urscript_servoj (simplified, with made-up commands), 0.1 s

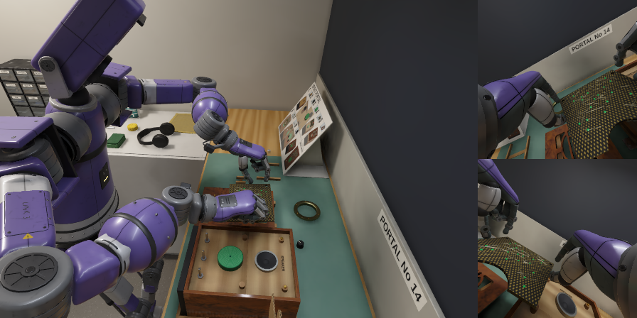R joints 106 60 -111 130 -2 -52 101, 507 -123 1103, 54 21 -81, 80 17 58, 13, tips 15 28 124, 15 69 126, 6 44 74, -10 40 66. L joints 93 37 -84 120 31 -81 89, 507 41 1094, 26 -13 -96, -97 -4 -25, 18, tips 14 -24 124, 16 -70 126, 6 -43 74, -10 -40 66. Torso joints 513. Base. Camera 483 -619 1641, -5 81 -58, 100 7 2
right: servoj([1.8425, 1.0482, -1.9400, 2.2689, -0.0273, -0.9135, 1.7621])
right: rq_move(221)
right: set_thumb([0.015, 0.028, 0.124])
right: set_index([0.015, 0.069, 0.126])
right: set_middle([0.006, 0.044, 0.074])
right: set_ring([-0.010, 0.040, 0.066])
left: servoj([1.6164, 0.6498, -1.4713, 2.0974, 0.5418, -1.4212, 1.5496])
left: rq_move(207)
left: set_thumb([0.014, -0.024, 0.124])
left: set_index([0.016, -0.070, 0.126])
left: set_middle([0.006, -0.043, 0.074])
left: set_ring([-0.010, -0.040, 0.066])
set_torso([0.513])
set_base([0.000, 0.000, 0.0000])

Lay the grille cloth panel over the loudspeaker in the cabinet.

right: servoj([1.8371, 1.1595, -1.9418, 2.2794, -0.0325, -0.9085, 1.7789])
right: rq_move(226)
right: set_thumb([0.026, 0.030, 0.123])
left: servoj([1.6167, 0.4764, -1.4793, 2.0055, 0.5165, -1.4841, 1.5992])
left: rq_move(215)
left: set_thumb([0.026, -0.026, 0.124])
left: set_index([0.016, -0.069, 0.125])
set_base([0.000, 0.000, -0.0001])
